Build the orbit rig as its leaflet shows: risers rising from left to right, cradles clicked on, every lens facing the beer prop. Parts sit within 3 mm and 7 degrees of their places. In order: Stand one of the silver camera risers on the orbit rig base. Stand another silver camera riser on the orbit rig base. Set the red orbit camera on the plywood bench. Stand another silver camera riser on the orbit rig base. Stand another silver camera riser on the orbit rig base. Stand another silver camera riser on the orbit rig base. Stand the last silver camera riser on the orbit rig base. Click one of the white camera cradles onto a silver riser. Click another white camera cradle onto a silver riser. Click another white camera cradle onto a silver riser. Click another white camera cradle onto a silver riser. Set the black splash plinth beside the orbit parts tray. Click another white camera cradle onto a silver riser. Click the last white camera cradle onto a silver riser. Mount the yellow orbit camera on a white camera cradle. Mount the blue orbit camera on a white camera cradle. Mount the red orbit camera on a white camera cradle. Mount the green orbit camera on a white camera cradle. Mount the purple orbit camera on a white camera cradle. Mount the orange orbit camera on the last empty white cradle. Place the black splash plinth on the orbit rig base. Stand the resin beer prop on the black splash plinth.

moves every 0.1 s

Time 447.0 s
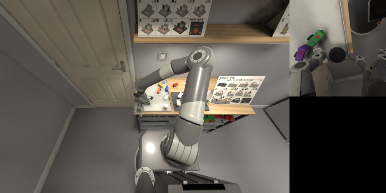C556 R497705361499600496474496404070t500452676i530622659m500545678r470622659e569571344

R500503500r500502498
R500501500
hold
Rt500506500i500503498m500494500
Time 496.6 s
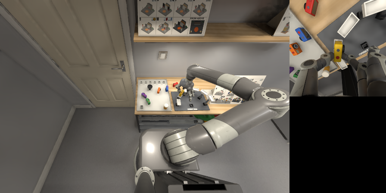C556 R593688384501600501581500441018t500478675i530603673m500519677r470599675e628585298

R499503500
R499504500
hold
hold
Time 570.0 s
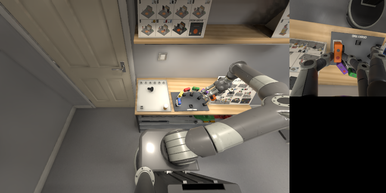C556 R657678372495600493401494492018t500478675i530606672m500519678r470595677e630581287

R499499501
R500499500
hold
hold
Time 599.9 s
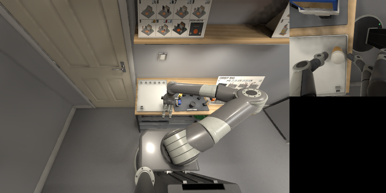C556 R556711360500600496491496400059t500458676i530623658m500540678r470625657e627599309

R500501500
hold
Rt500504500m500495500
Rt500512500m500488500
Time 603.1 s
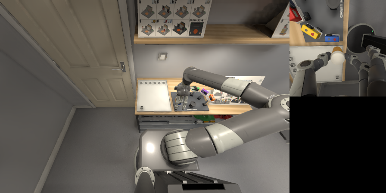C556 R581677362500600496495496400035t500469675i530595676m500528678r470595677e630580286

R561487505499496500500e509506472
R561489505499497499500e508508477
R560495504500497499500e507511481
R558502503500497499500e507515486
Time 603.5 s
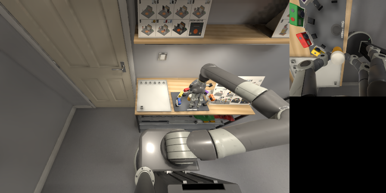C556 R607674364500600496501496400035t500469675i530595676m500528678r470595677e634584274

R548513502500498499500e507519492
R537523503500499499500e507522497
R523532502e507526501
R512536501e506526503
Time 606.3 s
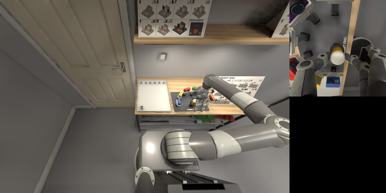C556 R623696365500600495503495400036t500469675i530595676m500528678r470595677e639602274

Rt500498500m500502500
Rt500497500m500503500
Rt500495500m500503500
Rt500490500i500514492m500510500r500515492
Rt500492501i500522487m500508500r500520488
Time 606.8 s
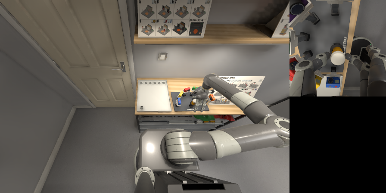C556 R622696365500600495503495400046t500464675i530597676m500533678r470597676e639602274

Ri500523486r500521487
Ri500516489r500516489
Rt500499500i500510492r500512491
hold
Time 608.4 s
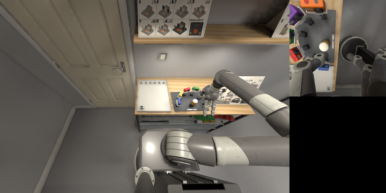C556 R623671347501600496503496400058t500458676i530621661m500539678r470623659e635585254

R500482461e489486462
R501490469i500503497e491493470
R501500480
R500507489i500503497
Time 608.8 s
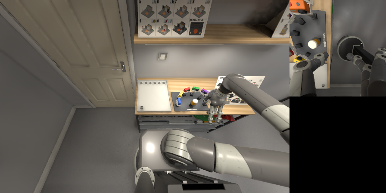C556 R623666334501600496503496400058t500458676i530619662m500539678r470623659e631582239

R500506496i500503497
Ri500506494
R500500500
hold
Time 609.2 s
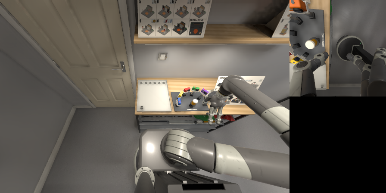C556 R623668332500600495503495400058t500458676i530618663m500539678r470623659e631582239

hold
hold
hold
hold
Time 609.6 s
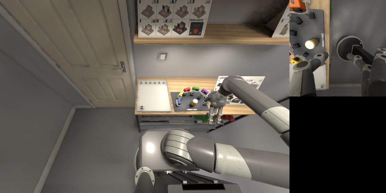C556 R623668332500600495503495400058t500458676i530619662m500539678r470623659e631582239

hold
hold
hold
hold
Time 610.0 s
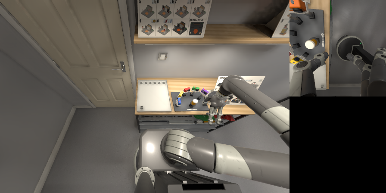C556 R623668332500600495503495400058t500458676i530619662m500539678r470623659e631582239

done
